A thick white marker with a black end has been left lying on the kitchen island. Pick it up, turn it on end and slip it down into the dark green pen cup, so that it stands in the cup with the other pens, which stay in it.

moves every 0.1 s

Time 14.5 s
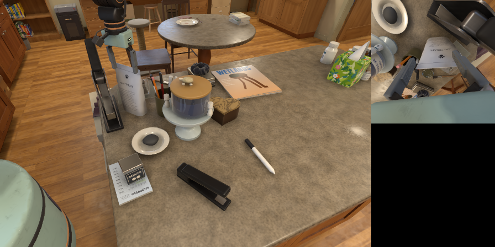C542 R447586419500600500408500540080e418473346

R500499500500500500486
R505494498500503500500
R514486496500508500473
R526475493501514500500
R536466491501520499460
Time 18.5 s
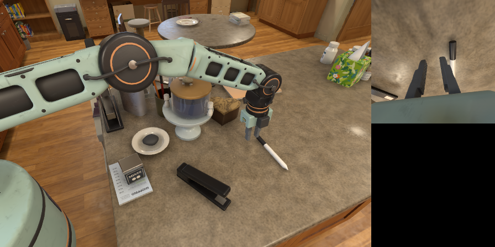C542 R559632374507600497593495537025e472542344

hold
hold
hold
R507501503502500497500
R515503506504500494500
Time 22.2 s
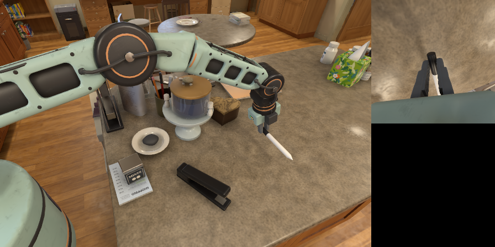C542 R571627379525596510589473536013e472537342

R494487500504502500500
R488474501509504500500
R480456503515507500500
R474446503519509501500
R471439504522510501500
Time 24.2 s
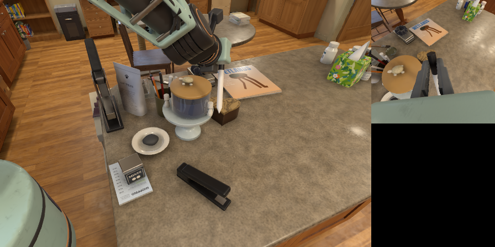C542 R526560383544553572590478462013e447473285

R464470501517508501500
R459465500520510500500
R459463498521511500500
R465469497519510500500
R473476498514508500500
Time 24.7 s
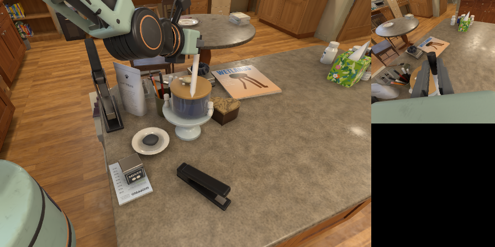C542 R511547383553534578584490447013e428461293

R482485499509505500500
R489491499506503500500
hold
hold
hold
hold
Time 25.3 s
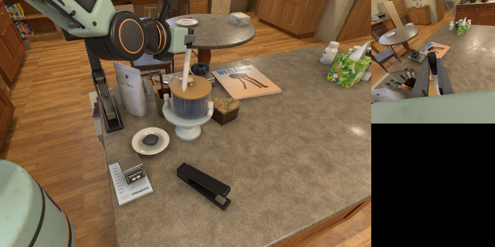C542 R507544383556528578582494443013e422459295

R493498511501498500500
R485496523503496499500
R474493539504493498500
R467492549506491497500
R463492556507490497500e512506514
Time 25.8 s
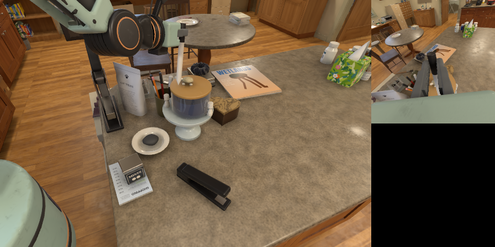C542 R500543393552524582585495448013e423459298

R462494559507490497500e517509516
R462499559507490497500
R463505559507489497500
R465514557507489497500
R468523555507490497500
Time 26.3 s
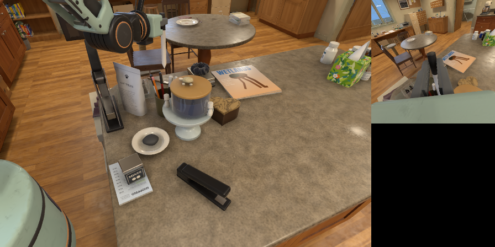C542 R487542414541515590591495459013e432464306

R473533548506492497500
R478542539505494498500e546540534
R486550524
R494555511502500499500
R499557501501502500500
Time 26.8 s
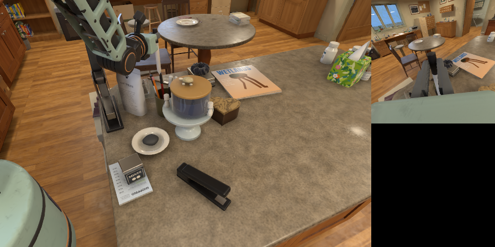C542 R478560431533507594594495467013e449480319

R501557498500503500500
R501553497500503500500e528540519
R502546496500503500500e525537516
R501537496
R501528497500502500500
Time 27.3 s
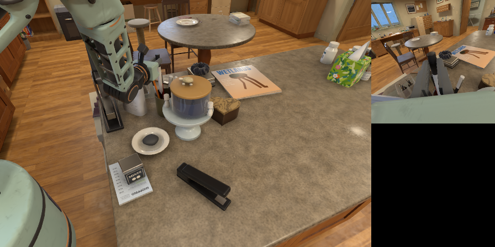C542 R478580430536506593593495464013e461495327

R500520498
R500512499
hold
hold
hold
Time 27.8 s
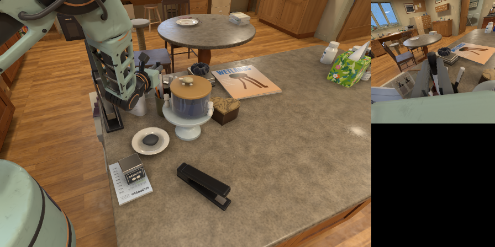C542 R478586430537506592593495463013e463499329

hold
R500506500
R501512501
R502517502
R502518503
R502518503
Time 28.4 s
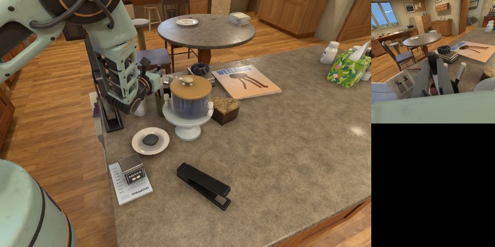C542 R479590430537506593593495463013e465503331

R502518502
R502519502
R502519502
R502518502
R501517502
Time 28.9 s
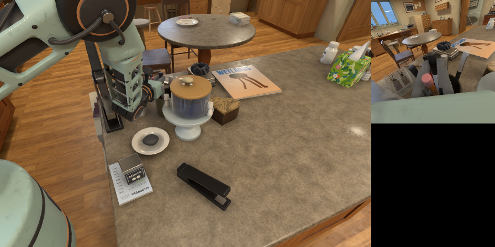C542 R480597431537507592593495463013e467510334

R501512501
hold
hold
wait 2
R500500500500500500510
R499499500500500500508
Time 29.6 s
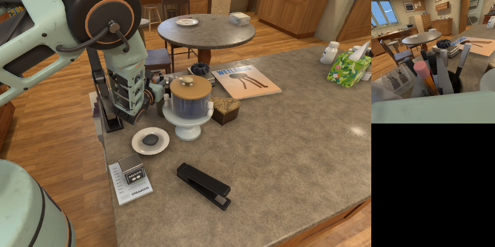C542 R480601432537506593593495463013e468513335

hold
hold
hold
hold
R500494499
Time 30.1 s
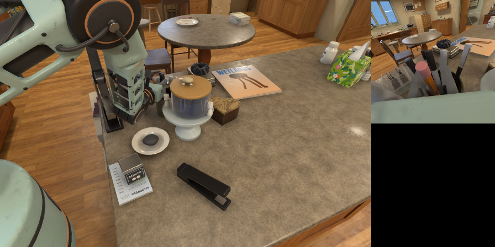C542 R480601432537506593593495463021e468513335

R498483497
R497470495e492474487
R495460493
R494455491500500500509
R493453488500499500500
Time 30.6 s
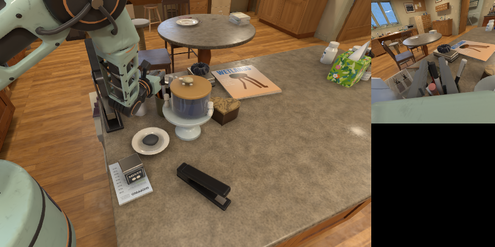C542 R479590430538507592593495463021e465503330

R490450483500498500540
R487447475500496500537
R486450471500495500533
R487457473500495500500e475459466
R490470480500496500500
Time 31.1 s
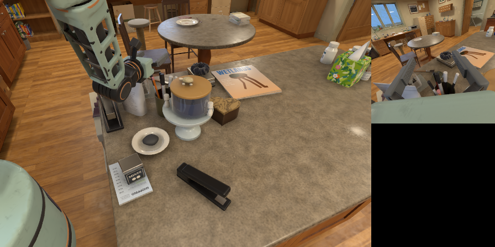C542 R474572422534507594594495467080e454484319

hold
hold
R499498499
hold
hold
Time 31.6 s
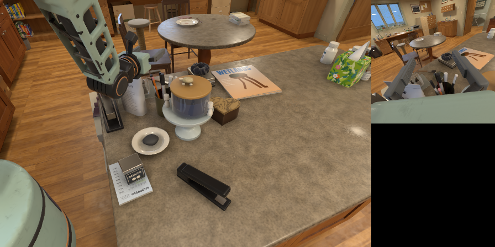C542 R472566418531507595595495469080e451480315

hold
hold
hold
hold
hold
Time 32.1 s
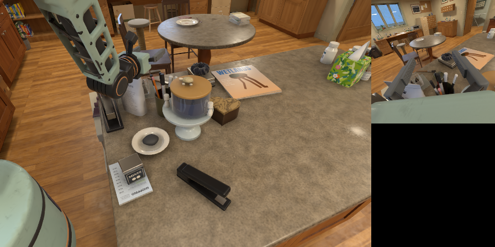C542 R472566418531507595595495469080e452480315

done
